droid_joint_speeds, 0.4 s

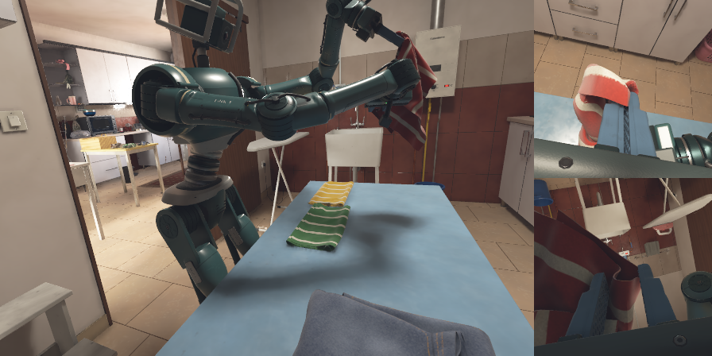R joints 77 -2 -51 43 -63 78 -69, 549 142 1149, -26 91 -33, -96 -27 1, 30. L joints 99 27 -54 89 51 -99 46, 598 151 1328, 79 0 -62, -1 -100 -1, 2. Torso joints 433. Base. Camera 574 -763 1172, -40 88 -25, 91 40 -8

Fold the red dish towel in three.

[0.00, -0.02, 0.00, -0.02, 0.00, -0.01, -0.01, 0.91, 0.00, 0.00, 0.00, 0.00, 0.00, 0.00, 0.00, 0.99, 0.000, 0.000, 0.000, 0.000]
